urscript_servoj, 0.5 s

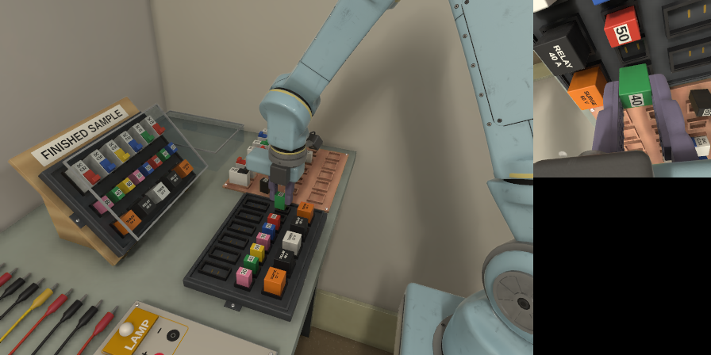R joints 43 29 22 124 -32 35 -98, 429 -175 925, -1 -1 -100, 100 -7 -1, 20. Torso joints 532. Base. Camera 265 350 1351, 30 -77 -57, -93 -37 1
servoj([0.7480, 0.5142, 0.3919, 2.1685, -0.5624, 0.6171, -1.7080])
rq_move(183)
set_torso([0.532])
set_base([0.000, 0.000, 0.0000])

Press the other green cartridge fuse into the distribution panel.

servoj([0.7405, 0.5349, 0.3912, 2.1822, -0.5952, 0.5837, -1.7352])
rq_move(217)
